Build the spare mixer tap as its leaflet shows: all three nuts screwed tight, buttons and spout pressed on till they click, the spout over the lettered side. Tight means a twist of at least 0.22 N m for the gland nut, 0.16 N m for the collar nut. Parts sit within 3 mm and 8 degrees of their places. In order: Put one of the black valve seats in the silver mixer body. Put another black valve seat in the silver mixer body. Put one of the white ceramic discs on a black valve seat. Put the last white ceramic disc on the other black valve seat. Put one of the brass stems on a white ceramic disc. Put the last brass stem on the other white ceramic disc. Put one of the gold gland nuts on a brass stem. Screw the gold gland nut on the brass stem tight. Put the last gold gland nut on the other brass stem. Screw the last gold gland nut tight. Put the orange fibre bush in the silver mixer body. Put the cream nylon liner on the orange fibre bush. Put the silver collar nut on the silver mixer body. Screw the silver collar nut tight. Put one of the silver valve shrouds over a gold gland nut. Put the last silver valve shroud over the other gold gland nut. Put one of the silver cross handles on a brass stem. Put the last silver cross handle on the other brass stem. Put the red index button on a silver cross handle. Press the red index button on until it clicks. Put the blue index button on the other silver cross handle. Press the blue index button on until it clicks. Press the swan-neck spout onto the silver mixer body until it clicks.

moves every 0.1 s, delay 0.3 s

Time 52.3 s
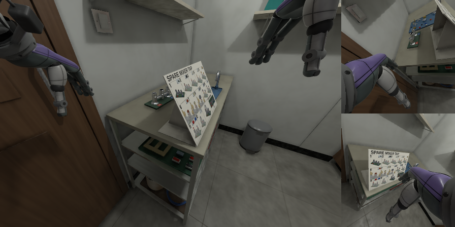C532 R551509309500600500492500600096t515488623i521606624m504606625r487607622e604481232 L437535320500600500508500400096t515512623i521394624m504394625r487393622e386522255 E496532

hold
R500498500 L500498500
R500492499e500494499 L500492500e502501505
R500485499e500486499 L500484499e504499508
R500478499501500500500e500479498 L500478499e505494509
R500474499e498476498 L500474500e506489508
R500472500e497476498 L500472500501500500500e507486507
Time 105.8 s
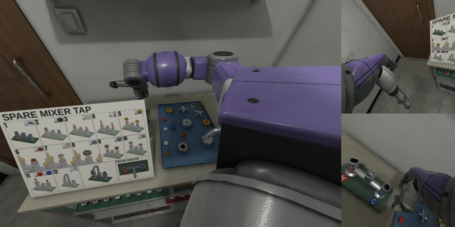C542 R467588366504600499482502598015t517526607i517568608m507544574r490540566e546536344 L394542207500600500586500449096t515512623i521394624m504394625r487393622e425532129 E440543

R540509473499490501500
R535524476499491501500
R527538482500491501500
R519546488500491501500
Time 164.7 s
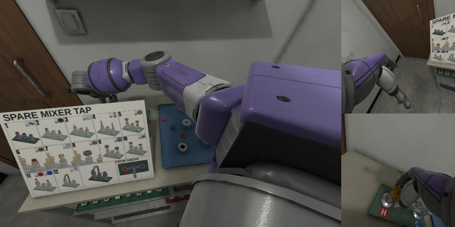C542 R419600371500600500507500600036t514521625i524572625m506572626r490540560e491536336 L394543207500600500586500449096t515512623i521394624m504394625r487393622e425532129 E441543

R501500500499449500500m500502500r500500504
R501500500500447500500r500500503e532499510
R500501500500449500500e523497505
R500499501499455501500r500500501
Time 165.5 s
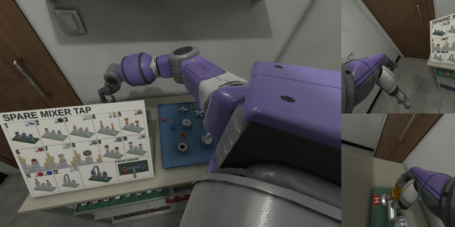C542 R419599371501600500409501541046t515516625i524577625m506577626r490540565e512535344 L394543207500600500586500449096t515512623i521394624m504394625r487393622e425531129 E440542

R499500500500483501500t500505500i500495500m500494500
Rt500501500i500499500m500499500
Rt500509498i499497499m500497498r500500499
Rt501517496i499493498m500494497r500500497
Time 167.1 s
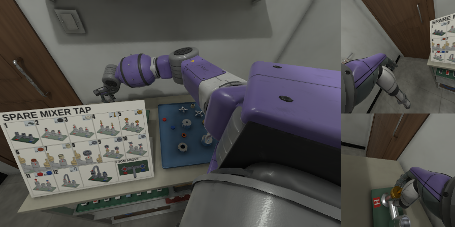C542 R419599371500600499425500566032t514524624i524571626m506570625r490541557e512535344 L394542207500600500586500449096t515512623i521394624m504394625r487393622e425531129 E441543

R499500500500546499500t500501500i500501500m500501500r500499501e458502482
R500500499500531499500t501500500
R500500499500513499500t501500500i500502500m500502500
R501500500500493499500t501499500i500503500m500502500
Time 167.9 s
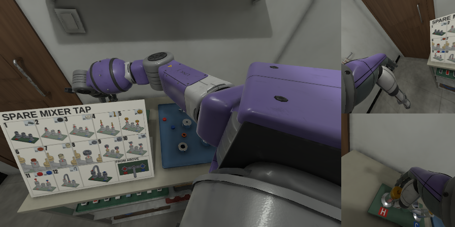C542 R419599371500600500498500600038t514521625i524574626m506573626r490541557e493537337 L394542207500600500586500449096t515512623i521394624m504394625r487393622e425531129 E440543

R500499500499448500500r500500505
R501502500500451500500t500507500i499494500m500494500r500500503
R500499501500457501500
R500499501500470502500i500494500m500494500
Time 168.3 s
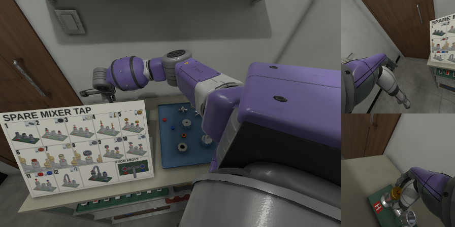C542 R419600371501600500439501579045t515516625i524577626m506577626r490540563e506537343 L394543207500600501586500449096t515512623i521394624m504394625r487393622e425531129 E440542

R499499500499489502500t500506500i500499500m500499500e502499501
R500500500499508500500t500506499i500497499m500497499
R500500499499524500500t500513497i499494499m500494498r500501498
R500500500500537500500t502520494i499489497m500490496r500500497
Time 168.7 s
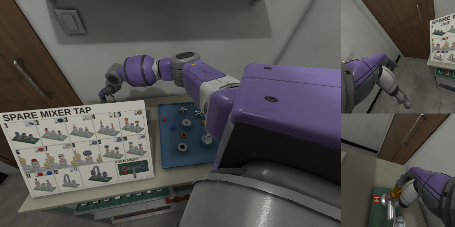C542 R419600371500600500408500538035t515522625i524572626m506572626r490540566e513538344 L394543207500600500586500449096t515512623i521394624m504394625r487393622e425531129 E440542

R499500500500545500500t503520494m499489496r500500497
R499500500501551500500t503521494i498488497m499488496r500500497e470498492
R499499500501553500500r500500497
R499499500501550500500t501511498i499495499m500495499r500500499
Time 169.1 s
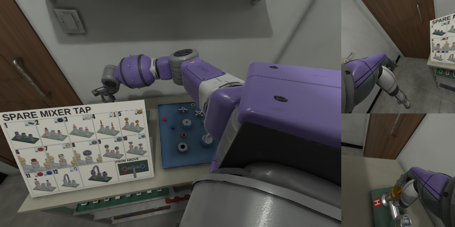C542 R419600371500600499428501569032t514524624i524571625m507571625r490540563e512536344 L394542207500600500586500449096t515512623i521394624m504394625r487393622e425531129 E441543

R499499500500544499500t499500500i501500500m501500500r500500502
R500499500500529499500t500499500i501501500m501501500e471500486
R500500500500512499500t501499500i500502500m500502500
R501500500500493500500t501499500i500502500m500502500
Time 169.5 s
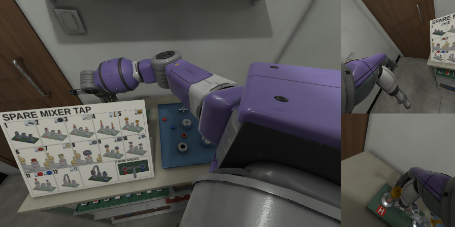C542 R419599371500600500497500600034t514522625i524571625m506571625r490540561e495537338 L394542207500600500586500449096t515512623i521394624m504394625r487393622e425531129 E441543

R500501500500476500500t501498500i500503500m500503500
R501500500500463500500t501495500i500504500m500504500r500500501
R501500500500455500500t501496500i499503500r500500502
R501500500499449500500r500500502e538497513
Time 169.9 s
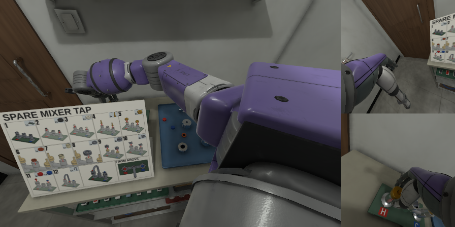C542 R419600371500600500499500600038t514521625i525573625m506574626r490540563e492537337 L394543207500600500586500449096t515512623i521394624m504394625r487393622e425531129 E440543

R501500500499448500500r500500502
R500500500499450501500t500507500i500495500m500495500
R500500500500457501500t500506500r500500501
R500499501500470501500t500506500i500495500m500494500
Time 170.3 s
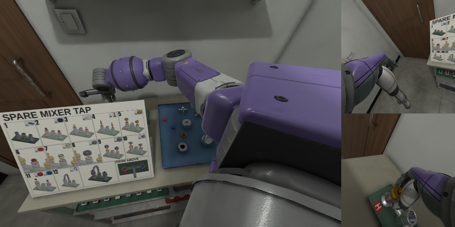C542 R419600371501600500431501573045t515517625i524576625m506577626r490540565e509536344 L394543207500600501586500449096t515512623i521394624m504394625r487393622e425532129 E440543

R500499501500489501500t500505500i499500500m500494500
R500501500499508501500t500505499i499498500m500498499e498496501
R500501500499524500500t500513497i499495499m500495498r500500498
R500501500500537500500t501520494i499491498m500492496r500500497
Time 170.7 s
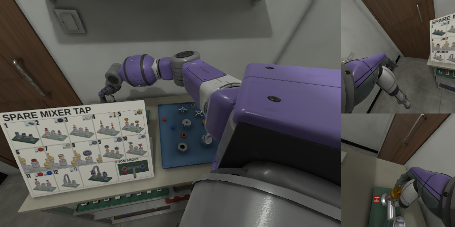C542 R419600371500600500408500538035t515522625i524572625m506572626r490540566e513538344 L394543207500600500586500449096t515512623i521394624m504394625r487393622e425532129 E440543

R499500500500546500500t503520495i499490498m500491497r500500497
R499500500500550500500t503520495i499489498m500489497r500500497
R499499500500553500500r500500497e462499488
R499499500501549499500t501510498i499495499m500495499r500500499
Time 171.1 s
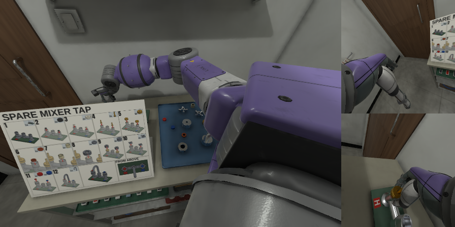C542 R419599371500600500428500569032t514524624i524572625m506571625r490540564e511536344 L394542207500600500586500449096t515512623i521394624m504394625r487393622e425531129 E440543

R499500500501543499500t500501500i500501500m500501500r500500502
R499500500501530499500t500500499i500502500
R500500500500511500500t501499500i500502500m500502500
R500500500500493500500t501499500i500502500m500502500
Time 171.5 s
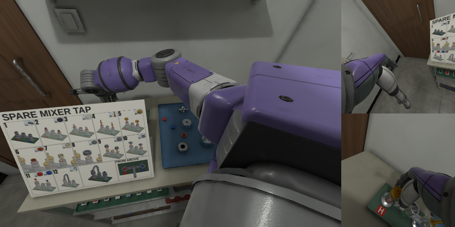C542 R419599371500600500490500600033t514523625i524571625m506571626r490540561e498536340 L394542207500600500586500449096t515512623i521394624m504394625r487393622e425531129 E440543

R501500500500476500500t501498500i500503500m500503500e522495511
R501500500500463499500t501496500i500503500m500503500r500500501
R501500500499454500500r500500502
R500501500499450500500r500500502e537499513
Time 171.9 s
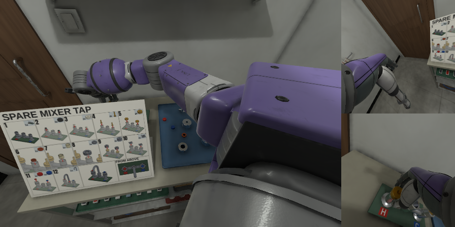C542 R419599371500600500499500600038t514521624i524574625m506574626r490540563e493537337 L394542207500600500586500449096t515512623i521394624m504394625r487393622e425531129 E440543

R501500500499448500500
R500499500500450501500t500506500i500495500m500494500r500500501
R500499501500456501500t500506500
R500500501500471501500t500505500i500495500m500494500
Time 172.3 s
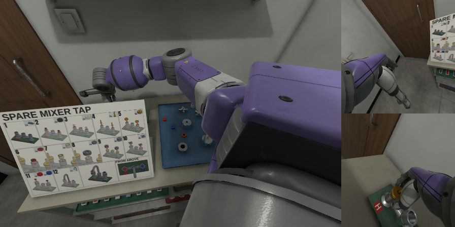C542 R419599371501600500439501579044t515517624i524576625m506576626r490540565e506535343 L394542207500600500586500449096t515512623i521394624m504394625r487393622e425531129 E440543

R500500501499488501500t500504500i500494500m500499500e502499500
R500500500499507501500t500501500i500499500m500498499
R500500499500524500500t500508498i499497499m500495498r500500499
R500501499500536500500t501515496i498494498m500492497r500500497
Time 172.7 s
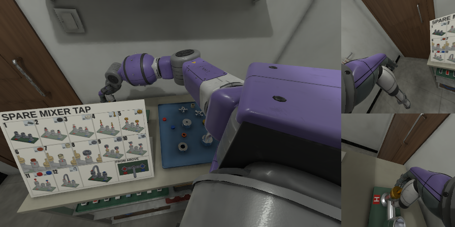C542 R419599371500600500408500538035t515521625i524571626m506571626r490540566e513537344 L394542207500600500586500449096t515512623i521394624m504394625r487393622e425531129 E440543

R500500500500546500500t502515496i498492498m500491497
R500500500500551500500t502516496i499491498m500490497r500500497e471498492
R499499500501553500500t502517496i499490498r500500497
R499499500501549499500t501509498i499495499m500495498r500500499
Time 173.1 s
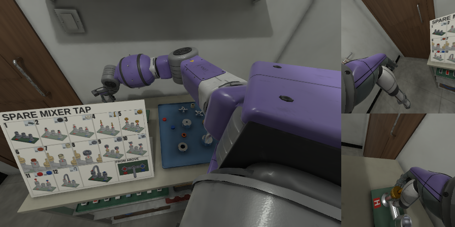C542 R419600371500600499428500569033t514523624i524571625m506571625r490540564e511535344 L394542207500600500586500449096t515512623i521394624m504394625r487393622e425531129 E441543

R499499500501544499500t500501500i499501500m500501500r500500502
R500499499500531500500t500499500i500502500e471501486
R500499499500516500500t501499500i500502500m500502500
Rt501498500i500502500m500502500
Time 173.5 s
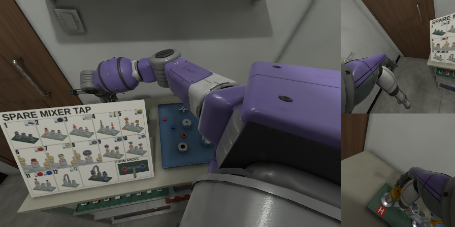C542 R419600371500600499489501599033t514522624i524570625m507571625r490540561e498536340 L394542207500600500586500449096t515512623i521394624m504394625r487393622e425531129 E440543

Rt501498500i500503500m500503500
Rt500497500i500503500m500503500
Rr500500501
Rt500498500i500501500m500502500r500500502e498495499
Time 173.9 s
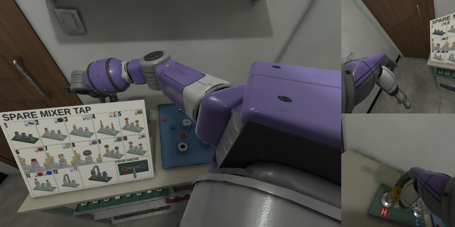C542 R419599371500600500510500599038t515520624i524574625m507574625r490540563e490536336 L394542207500600500586500449096t515512623i521394624m504394625r487393622e425531129 E440543

Re497490499
Re495485498
Rr500500501e494483497
Re494482496
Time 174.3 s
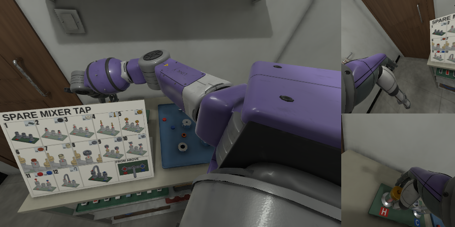C542 R419600371500600500510500599044t514518624i524576625m507577625r490540565e490536336 L394543207500600500586500449096t515512623i521394624m504394625r487393622e425532129 E440543

Re492483495
Re492483494
hold
hold
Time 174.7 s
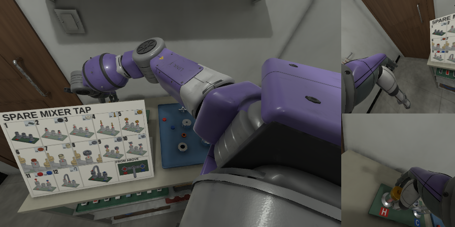C542 R419600371500600500510500599044t515517624i524576625m507577625r490540566e488529335 L394542207500600500586500449096t515512623i521394624m504394625r487393622e425531129 E440543

hold
hold
R500500500500498500500
R500500500500495500500
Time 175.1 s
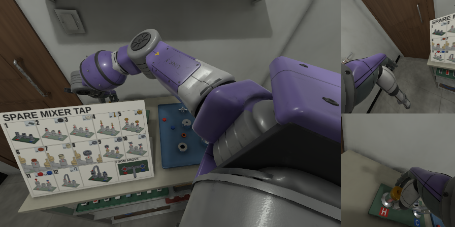C542 R419600371500600500510500599044t515517624i524576625m507577625r490540566e486525333 L394543207500600500586500449096t515512623i521394624m504394625r487393622e425531129 E440543

R500500500500485500500e515500509
R501500501500475500500
R501500501500465500500e535504518
R500499500500460500500t500503500i500497500m500497500
R501500500500462500500t500505500i500495500m500495500
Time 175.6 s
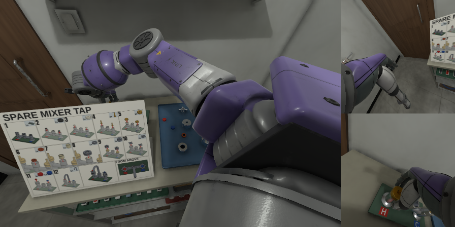C542 R419600371500600500496500600044t515517624i524576625m507577625r490540566e492525336 L394543207500600500586500449096t515512623i521394624m504394625r487393622e425532129 E441543

R500500500500468501500i500495500m500495500
Rt500504500i500495500m500495500
R500501500499500501500t500499500i500495500m500498500
R500501500499517500500t500503499i499498499
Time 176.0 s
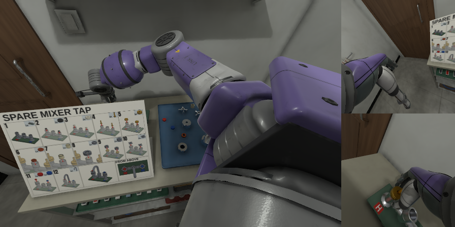C542 R419600371501600500446500584037t515521624i524573625m507573625r490540566e504526342 L394543207500600500586500449096t515512623i521394624m504394625r487393622e425532129 E440543

R500501500500530500500t501511498i499496499m499495498r500500498
R500500500500542500500t502519496i498492498m499491497r500500497e467499487
R500500500500549500500t502519496i499491498m500491497r500500497
R500500500501551499500t502519495i499489497m500490497r500500497
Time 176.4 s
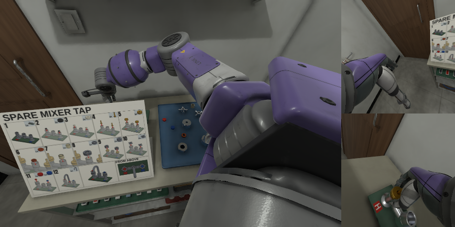C542 R419600371500600499447500585035t515521624i524570626m507572626r490540566e503527342 L394543207500600500586500449096t515512623i521394624m504394625r487393622e425532129 E440543

R500500501501551499500t502514497i499492498m500493498
R499499501500547499500t501505499i499498499m500498499r500500501
R500499500500536499500t501500500i499501500m500501500
R500500499501519500500t500499500i500502500m500502500
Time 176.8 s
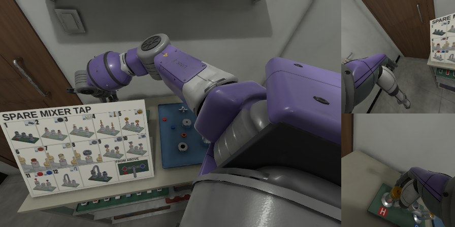C542 R419600371500600500518500598032t515523624i525570625m506570625r490541562e484530332 L394542207500600500586500449096t515512623i521394624m504394625r487393622e425531129 E441543

R500500499501502500500t500498500i500502500m500502500
R500500501500483500500t500498500i500502500m500502500e516487515
R500500501500469500500t500497500i500504500m500503500
R501500500500458500500
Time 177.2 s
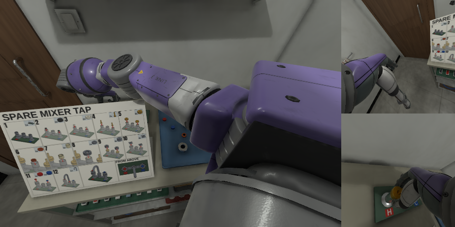C542 R419600371500600499557500582036t514522624i524572625m506573625r490540563e474535324 L394542207500600500586500449096t515512623i521394624m504394625r487393622e425531129 E440543

R501501499500452500500t501498500m500502500r500500501e547485530
R501499500500448500500t501498500i499501500r500500502
R501499500499449500500t501503500i499498500m500497500r500500503e544493521
R500499500499454501500t500505500i500496500m500495500
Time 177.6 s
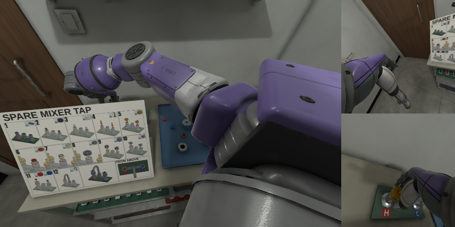C542 R419600371500600500523500597042t514519624i524576625m506576625r490540563e484530332 L394543207500600500586500449096t515512623i521394624m504394625r487393622e425531129 E440543

R500499501499462501500i500496500m500495500r500500501
R500500501500480501500t500504500i500496500m500495500
R499500500500498501500t500499500i500496500m500501500e501497500
R499500500500516500500i500499500m500501500
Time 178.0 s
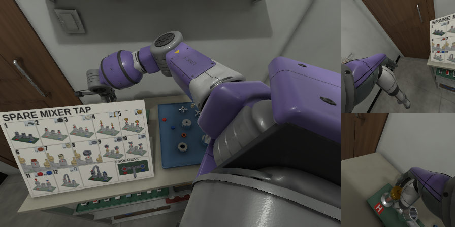C542 R419600371501600500454500589039t515520624i524574625m506574625r490540566e501526341 L394542207500600501586500449096t515512623i521394624m504394625r487393622e425531129 E440543

R499500500500530500500t500507499i499498500m500495499r500500499
R500500500500542500500t501515497i499494499m500491498r500500497
R500500500500549500500t502520495i499491498m500489497e458503481
R499500500500553500500m500491497r500500497
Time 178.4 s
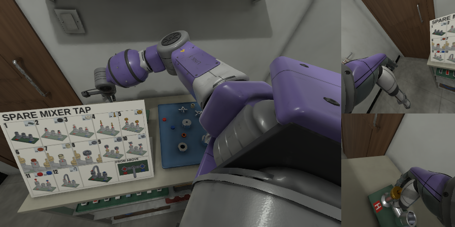C542 R419600371500600500447500585037t515521624i524571625m506573626r490540566e503526342 L394542207500600500586500449096t515512623i521394624m504394625r487393622e425531129 E440543

R499500500501552499500t502515497i499493499m500492498
R499500501500546499500t501505499i500498499m500498499r500500501
R500500500500538499500t501499500i500501500m500501500
Rt501499500i500502500m500502500
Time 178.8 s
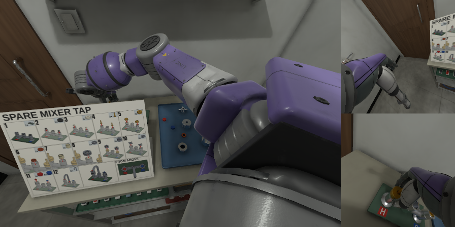C542 R419600371499600499518501598032t514523624i524571625m506570625r490541563e484530332 L394542207500600500586500449096t515512623i521394624m504394625r487393622e425532129 E440543

R500500499501503500500t501499500i500503500m500502500
R500500500501484500500t501498500i500503500m500502500
R500500501500470500500t500496500i500504500m500503500e532482526
R501500501500458500500t500498500m500503500
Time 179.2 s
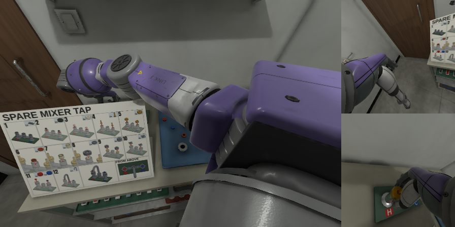C542 R419600371500600499557500582036t514521624i524572625m507572626r490540564e474535323 L394543207500600500586500449096t515512623i521394624m504394625r487393622e425531129 E440543

R501500500499452500500t500498500r500500501e545483529
R501500499499449500500
R501500500499449501500t501503500i500498500m500496499r500500502e544492521
R500500500499453501500t501505500i500495500m500494499
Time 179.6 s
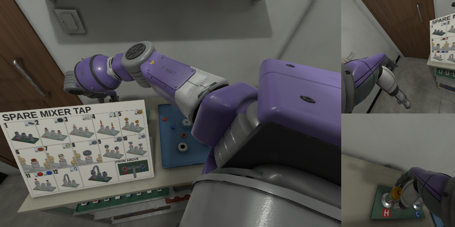C542 R419600371501600500514500599043t514518624i524577625m507576626r490540564e489528335 L394542207500600500586500449096t515512623i521394624m504394625r487393622e425531129 E440543

R500499501500461501500m500495500
Rt500504500i500496500m500496500
R499500500500498501500t500499500i499500500m500501500
R499500500500516500500t500506499i499497500m500497499r500500499
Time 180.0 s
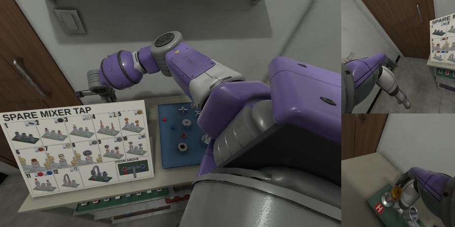C542 R419600371501600500448500585037t515521624i524574625m507573625r490540566e504527342 L394543207500600501586500449096t515512623i521394624m504394625r487393622e425532129 E440543

R499500500500530500500t501514497i499494499m500494498r500500497e479498492
R499500500500542500500t502519495i499491498m499490497
R499499500500549500500r500500497e458502481
R499499501500552500500t504519495i499491498m500491497r500500497
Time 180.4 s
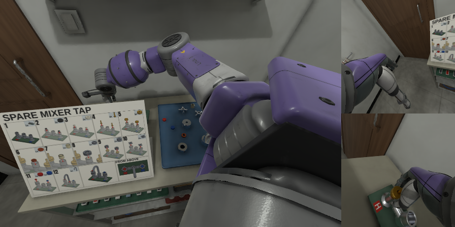C542 R419600371500600500446500584036t515522624i524573625m506572625r490540566e503527342 L394543207500600500586500449096t515512623i521394624m504394625r487393622e425532129 E440543

R499499501500553500500t503514497i499493499m500493498r500500498
R499499501501548499500t501505499i500498500m500498500r500500501
R499499500501538499500t500500499i500501500m500501500r500500502
R500499499500521500500t501500500i500502500m500502500
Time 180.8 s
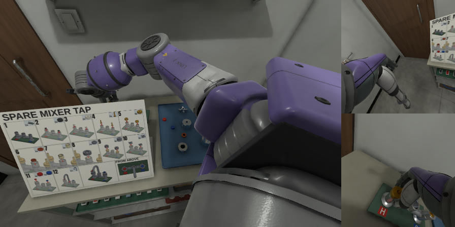C542 R419600371500600499507501600032t514523624i523571625m506570625r490541562e489528335 L394542207500600500586500449096t515512623i521394624m504394625r487393622e425531129 E440543

R500499499500502500500t501499500i500503500m500502500
R501500501500484500500t501498501i500503500m500502500e515489515
R501500501501470500500t500497500m500502500
R501500500500459500500t500498500m500502500
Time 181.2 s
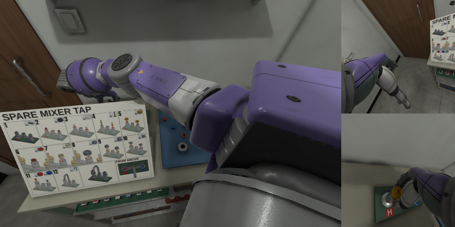C542 R419600371500600499556501583036t513522623i524573625m506573625r490541563e474535324 L394542207500600500586500449096t515512623i521394624m504394625r487393622e425531129 E440543

R501501499499452500500r500500501e544485529
R500500500499448500500t501499500i500501500m500501500r500500502
R501500500500449500500t502502500i500497500m500497500r500500503e545493521
R500499500500454501500t501504501i500495500m500495500
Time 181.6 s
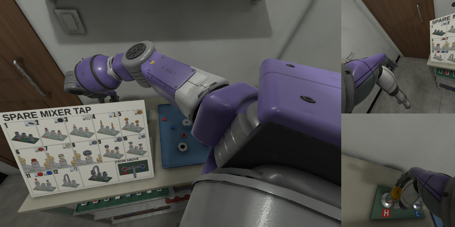C542 R419600371500600500523500597041t513519624i524575625m506575625r490541563e484530332 L394543207500600500586500449096t515512623i521394624m504394625r487393622e425532129 E440543

R500499501500463501500m500495500e528498510
R500500501499479501500t500504500i500495500m500495500
R500500500499497501500t500501500i500499500m500499500
R500500500500517500500t501509498i500496499m500497499r500500499
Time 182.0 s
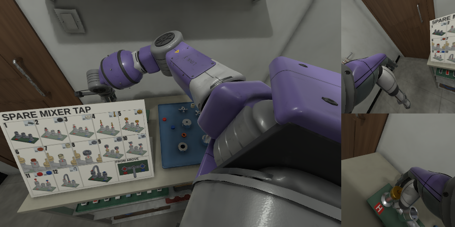C542 R419600370501600500454500589038t515520624i524573625m506573625r490540566e501526341 L394542207500600500586500449096t515512623i521394624m504394625r487393622e425531129 E440543

R499500500500531500500t501516496i499493498m500493497r500500497
R499500500500542500500t502520495i499490498m500490497e466499486
R499500500500549500500m500491497r500500497
R499499501501552499500t504520495i498489498m500490497r500500497
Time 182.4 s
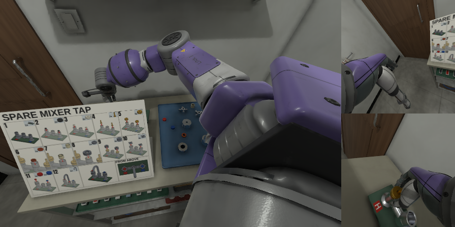C542 R419600371500600500447500584034t514522625i524572626m506571626r490541566e504526342 L394542207500600500586500449096t515512623i521394624m504394625r487393622e425531129 E440543

R499499501501552499500t503515497i499492499m500493498r500500498
R499499500501547500500t501505499i500498499m500498499r500500501
R499499500500540500500t500500499i500501500m500501500r500500502
R500500500500524500500t501499500i500502500m500502500
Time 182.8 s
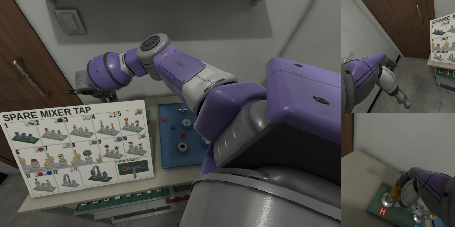C542 R419600371500600499516501599032t514523624i524570625m506570625r490541561e484530332 L394543207500600500586500449096t515512623i521394624m504394625r487393622e425532129 E440543

Rt501499500i500503500m500502500
Rt501498500i500503500m500502500
Rt501496500i500504500m500504500r500500501
Rr500500502
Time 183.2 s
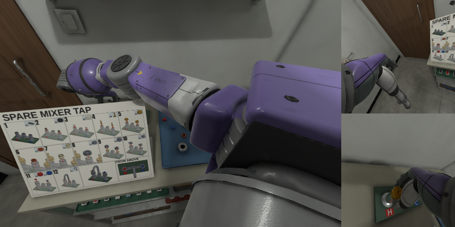C542 R419600371500600499557501582036t513521624i524572625m506573625r490541563e473536323 L394543207500600500586500449096t515512623i521394624m504394625r487393622e425531129 E440543

Rt501498500
R500500500500498500500r500500502
R500499500500493500500
R500499501500482500500e519485518
